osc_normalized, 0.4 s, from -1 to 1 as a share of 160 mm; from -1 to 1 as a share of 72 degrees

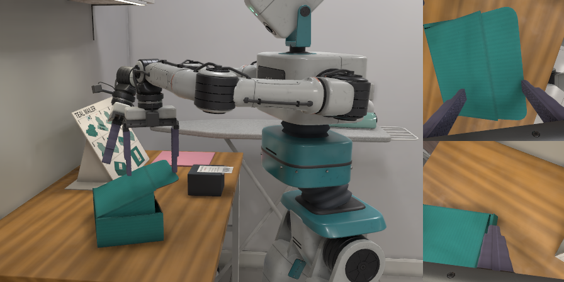R 574 -210 153, 31 24 -92, 4 -97 -24, 0. L 463 -26 166, 0 0 -100, -100 -2 0, 110. Base. Camera 611 1243 519, -23 -95 -21, -97 24 0

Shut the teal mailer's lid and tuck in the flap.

[0.175, 0.124, -0.069, 0.062, 0.046, 0.014, 1.00, -0.067, 0.000, -0.265, 0.000, 0.000, 0.000, -0.71, 0.000, 0.000, 0.000]
